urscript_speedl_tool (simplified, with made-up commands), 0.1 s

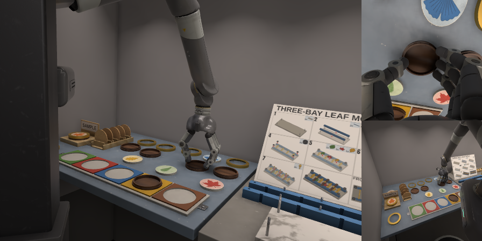R 92 323 936, 0 100 0, 95 0 -32, 59, tips 0 -41 176, 30 38 178, 0 42 178, -30 38 178. Base. Camera 358, 1 19 98, 100 -7 0

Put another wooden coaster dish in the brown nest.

speedl(in_tool([-0.006, 0.002, -0.032, 0.00, 0.00, 0.00]), a=5)
rq_move(181)
set_thumb([0.000, 0.000, 0.000])
set_index([0.000, 0.000, 0.000])
set_middle([0.000, 0.000, 0.000])
set_ring([0.000, 0.000, 0.000])
set_base([0.000, 0.000, 0.00])
